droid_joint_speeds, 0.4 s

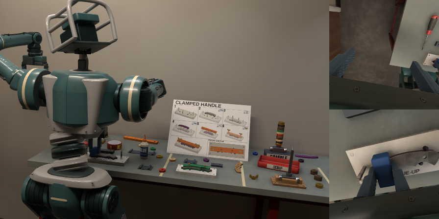R joints 91 1 -110 117 -100 71 -65, 253 48 850, 1 1 -100, 4 -100 -1, 30. L joints -3 120 17 98 122 -97 16, 367 431 1155, 0 0 -100, 0 -100 0, 110. Torso joints 382. Base. Camera -1151 -572 1388, 96 20 -21, 21 -98 5

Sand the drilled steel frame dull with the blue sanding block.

[0.01, 0.03, -0.01, 0.03, -0.01, 0.00, 0.01, 0.81, 0.00, 0.00, 0.00, 0.00, 0.00, 0.00, 0.00, 0.00, 0.000, 0.000, 0.001, 0.001]
